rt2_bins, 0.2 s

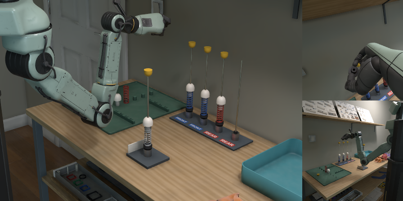R 474 515 427, 20 83 -52, 97 -8 24, 14, tips 23 33 129, 23 78 130, 8 54 76, -14 51 68. Base. Camera 432 -1399 947, 1 92 -40, 100 -1 1

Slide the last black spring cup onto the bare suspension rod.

0 141 92 133 128 122 128 254 128 128 128 128 128 128 128 128 128 128 128 128 128 128 128
